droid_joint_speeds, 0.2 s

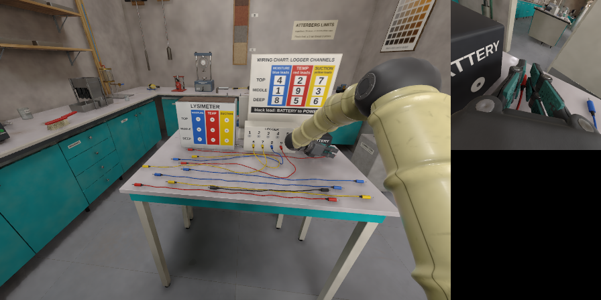R joints 126 6 6 78 88 71 127, 953 -448 901, 25 -91 -33, -96 -26 1, 12. Torso joints 442. Base. Camera 142 8 1319, 88 9 -47, 10 -99 0

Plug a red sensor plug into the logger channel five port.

[0.64, 0.00, -0.07, 1.12, -0.73, -0.64, 0.45, 1.00, -0.012, 0.000, 0.000, 0.00]
